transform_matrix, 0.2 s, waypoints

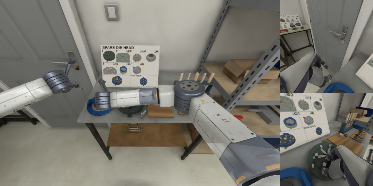R 573 103 897, 42 23 -88, 47 -88 0, 7, tips 15 30 124, 15 60 126, 6 45 63, -10 43 56, -22 42 51. L 598 352 995, 54 -20 -82, -34 -94 0, 12, tips 15 -28 124, 15 -66 126, 7 -44 74, -10 -40 66, -21 -40 59. Base. Head 0 43. Camera 133 0 1382, 73 0 -68, 0 -100 0
right matrix: 0.774 0.472 0.422 0.573 0.413 -0.882 0.228 0.103 0.480 -0.002 -0.877 0.897; gripper: 0.007; thumb: 0.015 0.030 0.124; index: 0.015 0.060 0.126; middle: 0.006 0.045 0.063; ring: -0.010 0.043 0.056; little: -0.022 0.042 0.051
left matrix: 0.769 -0.343 0.539 0.598 -0.281 -0.939 -0.197 0.352 0.574 0.000 -0.819 0.995; gripper: 0.012; thumb: 0.015 -0.028 0.124; index: 0.015 -0.066 0.126; middle: 0.007 -0.044 0.074; ring: -0.010 -0.040 0.066; little: -0.021 -0.040 0.059
base: 0.000 0.000 0.000
head: -0.001 0.752

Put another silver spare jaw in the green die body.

right matrix: 0.774 0.471 0.422 0.573 0.413 -0.882 0.228 0.103 0.480 -0.003 -0.877 0.897; gripper: 0.013; thumb: 0.015 0.028 0.124; index: 0.014 0.065 0.126; middle: 0.006 0.044 0.070; ring: -0.010 0.042 0.061; little: -0.022 0.040 0.055
left middle: 0.006 -0.044 0.073; ring: -0.010 -0.040 0.065
head: -0.003 0.751
